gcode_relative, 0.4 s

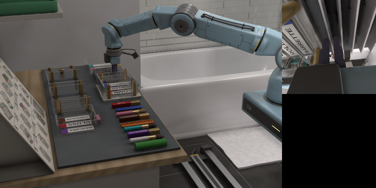R 616 -444 49, 1 1 -100, -1 -100 -1, 9. Base. Camera 966 1194 665, -25 -88 -39, -96 28 -1

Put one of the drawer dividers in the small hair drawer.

G91 G1 X0.9 Y-1.3 Z-6.5 A0.0 B0.0 C0.0 S9.4
